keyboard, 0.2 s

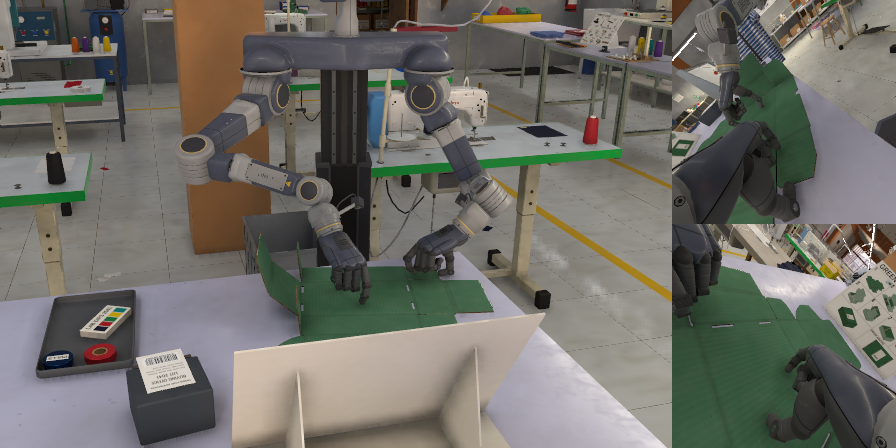R 32 719 1425, -1 100 -1, 60 0 -80, 43, tips 14 7 120, 15 87 121, 7 43 74, -10 40 66, -21 39 60. L 214 731 1533, -15 99 -4, 96 15 22, 32, tips 15 -14 107, 16 -79 108, 6 -44 75, -10 -40 66, -21 -39 60. Base. Camera 732, 0 36 93, 100 0 0

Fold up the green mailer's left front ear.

R> x1 thumb 0 -1 -1 L> r1 s1 x2
